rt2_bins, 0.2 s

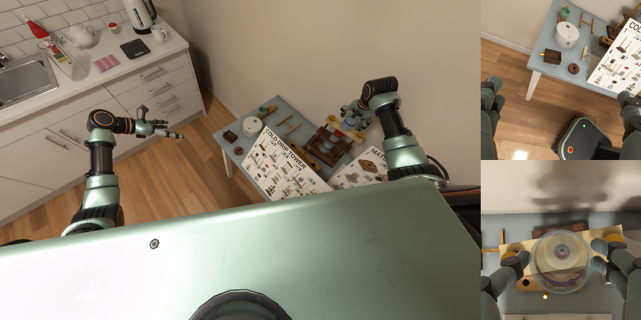R 508 -597 295, 17 -29 -94, -87 -50 0, 68, tips 0 -43 145, 12 42 147, -12 42 146. L 574 216 315, 26 -70 -67, -75 -58 31, 126, tips 0 75 145, 12 -74 147, -12 -74 147. Base. Camera 114 -11 890, 42 -7 -90, -16 -99 0

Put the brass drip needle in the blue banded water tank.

0 128 128 132 128 128 128 116 128 128 128 128 128 128 128 128 128 128 128 128 128 128 128 0 128 128 128 128 128 128 128 128 128 128 128 128
